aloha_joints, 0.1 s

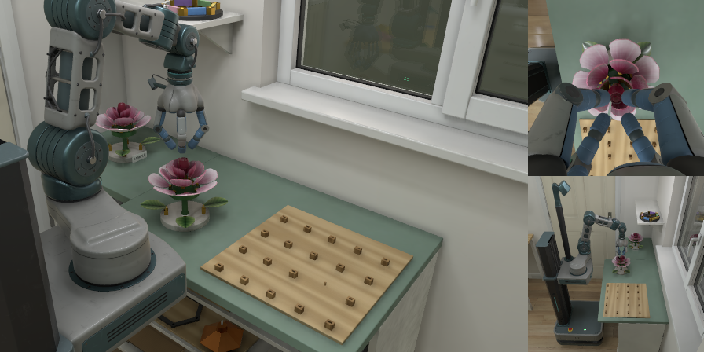R joints -75 70 7 110 0 63 50, 440 191 225, -1 0 -100, 71 -71 -1, 28, tips 0 -24 157, 24 0 158, 0 24 157, -24 0 157. Torso joints 579. Base. Camera -416 -664 771, 73 51 -47, 59 -81 4
[-1.308, 1.219, 0.129, 1.917, -0.003, 1.104, 0.876, 0.18, 0.000, -0.024, 0.157, 0.024, 0.000, 0.158, 0.000, 0.024, 0.157, -0.024, 0.000, 0.157, 0.579, 0.000, 0.000, 0.000]

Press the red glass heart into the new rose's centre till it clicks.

[-1.323, 1.178, 0.096, 1.870, -0.004, 1.188, 0.934, 0.32, 0.000, -0.038, 0.157, 0.038, 0.000, 0.158, 0.000, 0.038, 0.157, -0.038, 0.000, 0.157, 0.579, 0.000, 0.000, 0.000]
